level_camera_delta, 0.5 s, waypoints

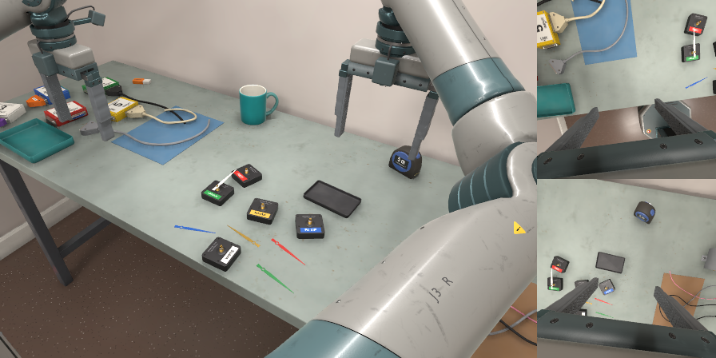R 199 363 577, 0 100 0, 85 0 -53, 128. L -378 400 684, 0 100 0, 85 0 -53, 128. Camera 563, 1 62 78, 100 -1 0

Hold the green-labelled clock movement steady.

R472510507500500500419 L525511491508500495445
